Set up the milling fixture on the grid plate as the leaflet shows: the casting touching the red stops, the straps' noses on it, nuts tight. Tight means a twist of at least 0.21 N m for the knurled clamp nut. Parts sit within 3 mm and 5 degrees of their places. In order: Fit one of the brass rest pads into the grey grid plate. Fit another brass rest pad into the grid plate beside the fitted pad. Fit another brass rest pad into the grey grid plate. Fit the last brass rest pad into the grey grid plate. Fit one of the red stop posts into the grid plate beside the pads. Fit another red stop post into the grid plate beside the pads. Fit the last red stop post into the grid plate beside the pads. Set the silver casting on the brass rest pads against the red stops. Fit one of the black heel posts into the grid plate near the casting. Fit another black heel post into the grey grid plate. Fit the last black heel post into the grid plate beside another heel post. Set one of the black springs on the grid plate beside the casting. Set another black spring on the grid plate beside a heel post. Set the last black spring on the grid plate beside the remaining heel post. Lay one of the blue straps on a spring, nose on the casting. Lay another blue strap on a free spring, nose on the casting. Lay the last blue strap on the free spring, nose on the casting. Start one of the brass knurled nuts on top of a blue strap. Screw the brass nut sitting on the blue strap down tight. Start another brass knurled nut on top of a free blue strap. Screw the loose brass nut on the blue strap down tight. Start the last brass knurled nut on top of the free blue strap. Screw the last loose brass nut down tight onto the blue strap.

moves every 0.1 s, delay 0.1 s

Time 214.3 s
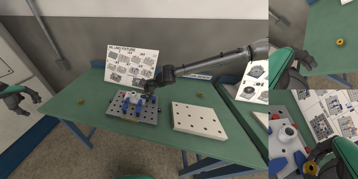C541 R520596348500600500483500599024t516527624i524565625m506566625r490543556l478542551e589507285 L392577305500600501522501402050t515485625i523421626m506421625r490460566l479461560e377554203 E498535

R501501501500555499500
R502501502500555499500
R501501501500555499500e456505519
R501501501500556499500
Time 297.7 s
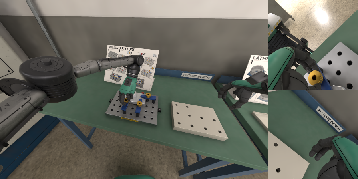C541 R602574315500600500514500599050t515515624i524579625m506579625r490540566l478539560e626553215 L486597335500600501546499589024t513471623i523433625m507431625r490457556l478458551e447535296 E498535

L501499499500509500500
Lt503475491i499512497
hold
L501500499t503477492i498511497m499512496
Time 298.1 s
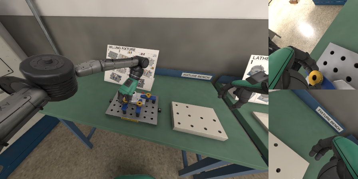C541 R602574315500600500514500599050t515515624i524579625m506579625r490540566l478539560e626553215 L486597335500600501563499578024t514471623i524433625m507431625r490457556l478458551e448534296 E498535

Lt500490498i499505499m499506499e502496500
L501500500500498500500t499500500i499500500m499500500
L501500500500493500500t499501500i500499500m500499500
L501500499500487500500t500501500i499498500m501498500
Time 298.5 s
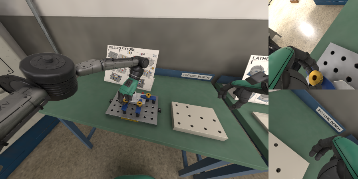C541 R602574315500600500514500599050t515515624i524579625m506579625r490540566l478539560e626553215 L486597335499600501559499580027t513473624i524432625m507430625r490457556l478458551e449533296 E498535

L500500499500476500500t500502500i500498500m501498500
L499500500500463500500t500503500i499497500m500497500
L499500500500453500500t500504499i500497499e480505500
L499500500500448499500i500498500m500500499
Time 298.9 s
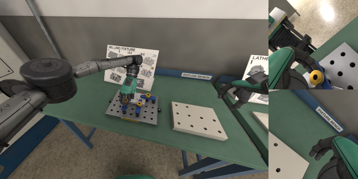C541 R602575315500600500514500599050t515515624i524579625m506579625r490540566l478539560e626553215 L486597334498600501512499599033t513476624i523428625m507427625r490457556l478458551e444536296 E498535

L498499500500445499500t501503500m500501500r500502503l501502502
L498499499500444499500m499500500r500501503l501503503e448499493
L499499499500444499500t501502501r500502507l500502505
L499499499500444499500t501501501r500500504l500501504
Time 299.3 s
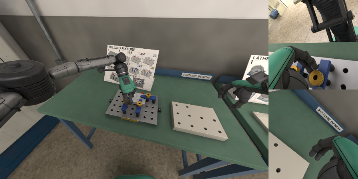C541 R602574315500600500514500599050t515515624i524579625m506579625r490540566l478539560e626553215 L486597334497600500443498582036t514479624i524427625m507427625r490458559l479461553e429536294 E498535

L499500499500443499500r500500504e446493478
L499500499501443499500r500500502l501500502
L499499499501447499500r500500502e462482477
L499499499501452499500r500500502l500500502
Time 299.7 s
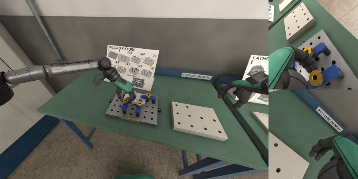C541 R602574315500600500514500599050t515515624i524579625m506579625r490540566l478539560e626553215 L486598334498600499401498512038t514480624i524427625m506427625r490459564l479461557e408533285 E498535

L500499499501456499500l500500502e484469484
L500500499501463499500r500501501e497463489
L500500500501469500500r500501501
L500499500501471500500e509469496
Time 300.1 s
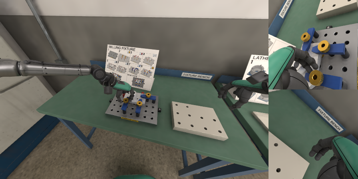C541 R602574315500600500514500599050t515515624i524579625m506579625r490540566l478539560e626553215 L486597334500600499414499449037t515480624i524427625m506427625r490459566l479461559e402517278 E498535

L500500499500470500500e505485498
L501500499500468500500e498505501
L501500500500467500500e496521505
L500499501501464500500e499526509
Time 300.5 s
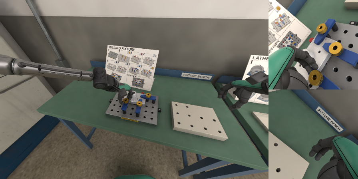C541 R602574315500600500514500599050t515515624i524579625m506579625r490540566l478539560e626553215 L487597333500600498441499419037t515480624i524427625m506427625r490460566l479461559e403515278 E498535

L500500500501456500500
L501500500501448500500
L502499500500444500500
L502499500500443501500e547502523
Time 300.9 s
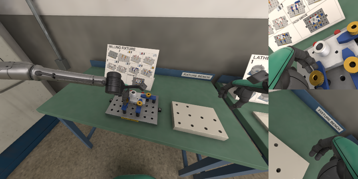C541 R602574315500600500514500599050t515515624i524579625m506579625r490540566l478539560e626553215 L487596333502600500517499401037t515480624i524427625m506427625r490460566l479461559e412522286 E498535

L501499500500444501500e551501520
L501500500500444501500e550503516
L501500499499443501500
L501500499499443501500e542516510
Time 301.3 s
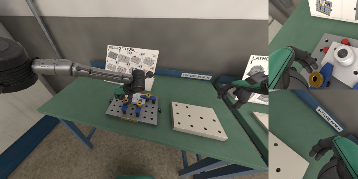C541 R602575315500600500514500599050t515515624i524579625m506579625r490540566l478539560e626553215 L487597334502600501579500438037t515480624i524427625m506427625r490460566l479461559e427523292 E498535

L500500499499444501500e538507505
L500500499499446500500e535496501
L500498499500454500500e529491499
L500498499500466500500e520494499
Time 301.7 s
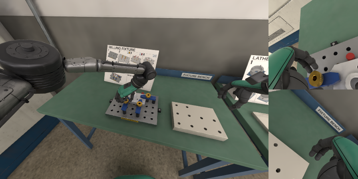C541 R602575315500600500514500599050t515515624i524579625m506579625r490540566l478539560e626553215 L487597334500600501597500522037t515480624i524427625m506427625r490460566l479461559e446525295 E498535

L500499500499482500500
L500500500499494499500
L500500500
hold
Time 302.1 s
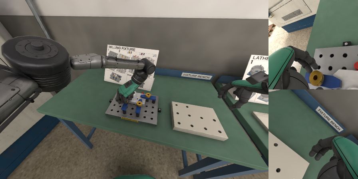C541 R602574315500600500514500599050t515515624i524579625m506579625r490540566l478539560e626553215 L487597334500600500592500538037t515480624i524427625m506427625r490460566l479461559e448525295 E498535

Lt500497500i500502500m500502500
L499500500500501500500t500495500i500505500m500504500
L498500501500503500500t500495500
L499499501500504500500t500495500i500505500m500504500
L500499500500507500500t500495500i500505500m500504500
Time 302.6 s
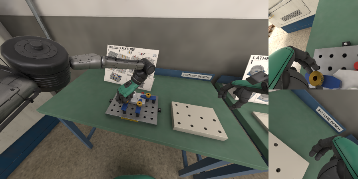C541 R602574315500600500514500599050t515515624i524579625m506579625r490540566l478539560e626553215 L486597334500600500593500537030t515476624i524431625m506430625r490460566l479461559e448525295 E498535

L500500499500516500500t501500500i500505500m500504500
L499500500500526500500t501495498i500502499m500502499e492488498
L499500500500540501500t501483495i499507498m500506498r500500498l500499498
L499500501501552501500t501472491i498511496m500510496r500500497l501500497e478478494
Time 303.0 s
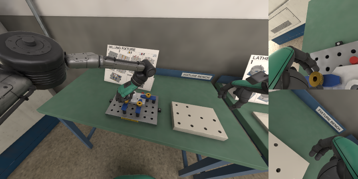C541 R602574315500600500514500599050t515515624i524579625m506579625r490540566l478539560e626553215 L486597334500600500599500514027t516475625i524434626m506433625r490460566l479461559e446522294 E498535

L498500500500557500500t501471490i498511497m500511496
L497500500500558500500t501471490i498511497m500512496r500500497l501499497e458492493
L497500501500558500500r500500497l501500498
L496501502500558500500t500471490l500500498e452492485
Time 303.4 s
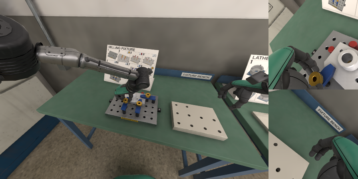C541 R601575315500600500514500599050t515515624i524579625m506579625r490540566l478539560e625553215 L487597334501600500570500428023t517473624i523436625m506434625r490460562l479460556e427515290 E498535

L496501502500558501500t500471490r500500497l500500498e453495482
L496501502500557501500e454499480
L496501503500555500500t498471490r500499497l500499498e458501479
L495501503500552499500e467501481
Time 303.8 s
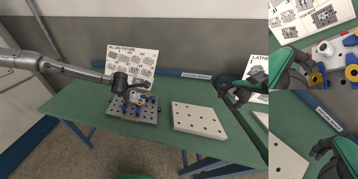C541 R601574315500600500514500599050t515515624i524579625m506579625r490540566l478539560e626553215 L487597334500600499501499400023t518473625i523436625m506434625r490460559l479460554e413513284 E498535

L495501503500545499500
L496501504500536500500t497471489r499499498l500499499
L496501504500531500500
L497501504500530499500
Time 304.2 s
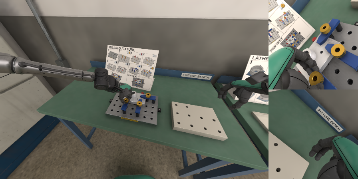C541 R602574315500600500514500599050t515515624i524579625m506579625r490540566l478539560e626553215 L487597334500600499437499422023t518473624i524435625m506434625r490459557l479459552e404513279 E498535

Re500501500 L498501504500531499500t496472490r500498499l500499499e486536501
L498501504499533499500e488549504
L498500504499533499500e498542507
L498501504499537499500e508530510
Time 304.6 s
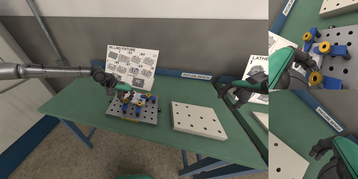C541 R602574315500600500514500599050t515515624i524579625m506579625r490540566l478539560e626554215 L487597334500600500409500459023t517472624i524435625m506433625r490457556l478458551e399525279 E498535

L499500504500545500500t495473490m499512495e520525516
L500500504500551500500e531520521
L500500504499555499500e543515525
L501500504499558499500e552510525
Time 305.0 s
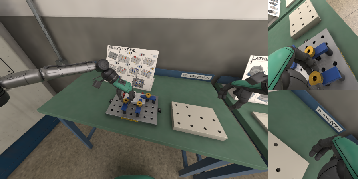C541 R602574315500600500514500599050t515515624i524579625m506579625r490540566l478539560e626554215 L486597334499600500405499533023t516472624i524435625m505432625r490457556l478458551e411538288 E498535

L502500503500558500500e558504522
L503500502500558500500t497474490m500514494
L503500502500559500500
L503500501500559501500e554496507
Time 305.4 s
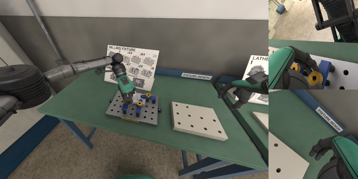C541 R602574315500600500514500599050t515515624i524579625m506579625r490540566l478539560e626554215 L486598334500600500464500593023t515471624i524434625m505432625r490457556l478458551e435540295 E498535

L503499500500558501500
L503499500500555501500e532489501
L503499499500545501500
L503499498500533501500e509490499
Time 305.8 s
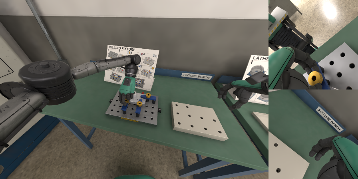C541 R602575315500600500514500599050t515515624i524579625m506579625r490540566l478539560e626553215 L486598335500600500545499589023t514471624i524435625m505431625r490457556l478458551e447535296 E498535

L502499498500517501500
L502499498
hold
L502499498499500500500
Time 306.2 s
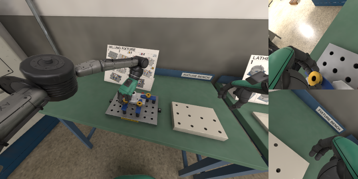C541 R602574315500600500514500599050t515515624i524579625m506579625r490540566l478539560e626553214 L486597335500600501564500577023t513471624i524435625m505432625r490457556l478458551e448534295 E498535

hold
hold
L502499497500498500500t499483495i499508498m500510497
L502499497500496500500t500496499i500502499m500502499
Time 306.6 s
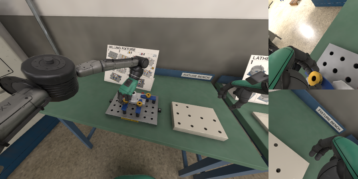C541 R602574315500600500514500599050t515515624i524579625m506579625r490540566l478539560e626553215 L486597335499600500564500577023t513472624i524435625m505432625r490457556l478458551e449534295 E498535

L502499498500491500500t500501500i500499500m500499500
L502499498500484499500t500501500i500498500m500498500
L502499498500472499500t500501500i499498500m500498500
L501500499500460500500t500502500i499498500m500497500e488505500
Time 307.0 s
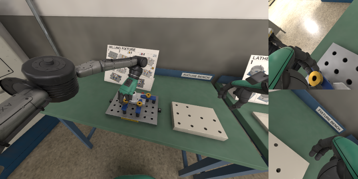C541 R602574315500600500514500599050t515515624i524579625m506579625r490540566l478539560e626553215 L486597335499600500553500585027t514474624i524433625m505430625r490457556l478458551e448535296 E498535

L500500500499451500500t500507500i499495500m500495500r500501502l500501501
L499500501499446499500t501507500i500495500m500497500r500504504l501502505e466503499
L499500500500444499500t501504500m501499500r500501505l500502503
L499499500500443499500r500501503l501502506
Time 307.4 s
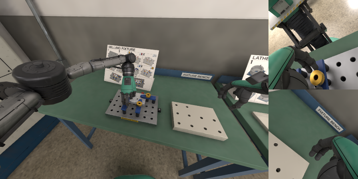C541 R602574315500600500514500599050t515515624i524579625m506579625r490540566l478539560e626553215 L486598335499600500477500597039t514480624i523427626m506426625r490459559l478459553e434537295 E498535

L499499500500443499500r500499505e443499486
L499500500500443499500i500501500l501501504
L500500500500443499500e448492478
L500500500500444499500r500500502l500500501
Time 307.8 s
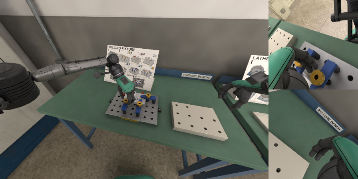C541 R602574315500600500514500599050t515515624i524579625m506579625r490540566l478539560e626554215 L486598335499600500411499546039t514480624i524426626m507426625r490459564l479461558e411535287 E498535

L499499500500447499500l500500501e464481477
L499499500501451499500r500501501
L499499500501457499500r500501501e488466486
L500500500501464499500
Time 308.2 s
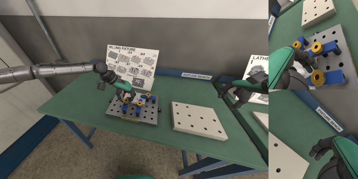C541 R602574315500600500514500599050t515515624i524579625m506579625r490540566l478539560e626553215 L487597335499600499404499472039t514480624i524427626m507426625r490459565l479461560e401525280 E498535

L500500500501469500500
L499501500500470500500e507475497
L499500499500469500500e502497500
L500500499500466500500e497515503
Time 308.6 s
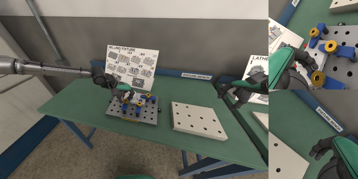C541 R602575315500600500514500599050t515515624i524579625m506579625r490540566l478539560e626554215 L486598335500600499427500431039t514480624i524427626m507426625r490460566l479461560e402516278 E498535

L500499501501464500500
L500499501501459500500
L501499501500451500500
L501500500500445500500
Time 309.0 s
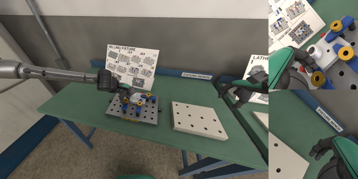C541 R602574315500600500514500599050t515515624i524579625m506579625r490540566l478539560e626553215 L487597334501600500477500403039t514480624i524427626m507426625r490460566l479461560e407519283 E498535

L500500500501443501500e546501523
L500500499500443501500t501499500
L501499499500443501500e549508518
L501500498499443501500
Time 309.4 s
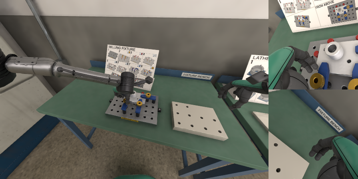C541 R602574315500600500514500599050t515515624i524579625m506579625r490540566l478539560e626553215 L486597335501600501548500412039t514481624i524427626m507426625r490460566l479461560e421520290 E498535

L501500498499443501500e542517511
L501500498499444500500
L501500497499444500500e536504503
L500500498499450500500e533493500
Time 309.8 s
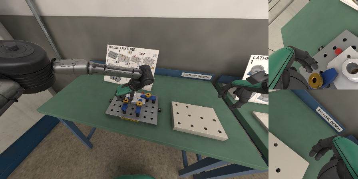C541 R602574315500600500514500599050t515515624i524579625m506579625r490540566l478539560e626553215 L486597335500600501598500478038t515480624i524427626m507426625r490460566l479461560e438527295 E498535

L501498500500461500500e524494499
L501499499499476500500
L500499499499490500500
hold
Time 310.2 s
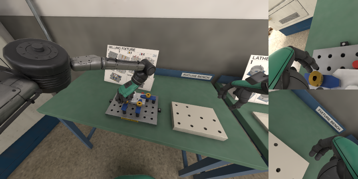C541 R601575315500600500514500599050t515515624i524579625m506579625r490540566l478539560e626553215 L486597335499600500593501536038t515480624i524427626m507426625r490460566l479461560e448526295 E498535

hold
L500500500t500499500i500501500
L500500500500501500500t500495500i500506500m500505500
L500500500500502500500
L499500500500504500500t500495500i500506500m500505500e499495499
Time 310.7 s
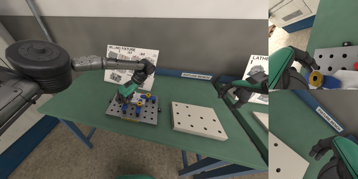C541 R602574315500600500514500599050t515515624i524579625m506579625r490540566l478539560e626553215 L486597334499600500593501537033t515477624i524430626m507429625r490460566l479461560e448526295 E498535

L499500500500507500500t500496500i500506500m500505500
L500500500500516500500t500501500i500506500m500505500
L500500500500526500500t500499500i500502500m500501500
L500500500500540500500t500488497i499506498m500504498r500500499l500500499e485484497
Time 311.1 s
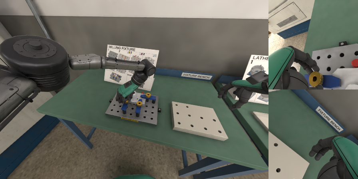C541 R602574315500600500514500599050t515515624i524579625m506579625r490540566l478539560e626553215 L486597334499600500598501520027t515476625i524435626m506433626r490460566l479461560e446523294 E498535

L500500500500552500500t502476493i498510496m499508496r500500497l501500497
L499500501500557500500t502470490i498514495m499512495e470476492
L498500501500558500500r500500497
L497500501500558500500t502471490i498513496m500512496r500500497l501499497e460484488
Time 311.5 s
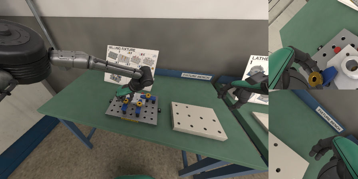C541 R602575315500600500514500599050t515515624i524579625m506579625r490540566l478539560e626553215 L487598335500600500589500455024t516474624i524436625m506434624r490460564l479461557e438516293 E498535

L497500502500557500500
L497500502500557500500m500511496r500500497e452492482
L496500502500557500500m500510496r500500497l500500498
L496500502500555500500e458501480
